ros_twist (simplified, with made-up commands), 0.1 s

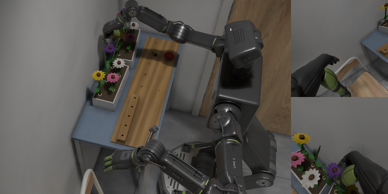R 646 -221 1018, -4 9 -100, 97 26 -1, 18, tips 15 24 124, 15 70 126, 7 44 74, -10 40 66, -22 39 60. L 382 448 1071, 0 0 -100, -100 0 0, 96, tips 15 12 123, 21 -106 124, 4 -106 125, -13 -107 122, -28 -104 102. Base. Camera 221 992 2254, 11 -60 -80, -97 -25 5

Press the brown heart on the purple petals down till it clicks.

right_twist: {linear: {x: 0.012, y: 0.013, z: -0.042}, angular: {x: 0.00, y: 0.00, z: 0.00}}
right_gripper: {position: 0.016}
right_thumb: {thumb_x: 0.001, thumb_y: 0.024, thumb_z: 0.000}
right_index: {index_x: 0.001, index_y: -0.024, index_z: 0.000}
right_middle: {middle_x: 0.000, middle_y: 0.000, middle_z: 0.000}
right_ring: {ring_x: 0.000, ring_y: 0.000, ring_z: 0.000}
right_little: {little_x: 0.000, little_y: 0.000, little_z: 0.000}
left_twist: {linear: {x: 0.000, y: 0.000, z: 0.000}, angular: {x: 0.00, y: 0.00, z: 0.00}}
left_gripper: {position: 0.096}
left_thumb: {thumb_x: 0.000, thumb_y: 0.000, thumb_z: 0.000}
left_index: {index_x: 0.000, index_y: 0.000, index_z: 0.000}
left_middle: {middle_x: 0.000, middle_y: 0.000, middle_z: 0.000}
left_ring: {ring_x: 0.000, ring_y: 0.000, ring_z: 0.000}
left_little: {little_x: 0.000, little_y: 0.000, little_z: 0.000}
cmd_vel: {linear: {x: 0.000, y: 0.000}, angular: {z: 0.00}}
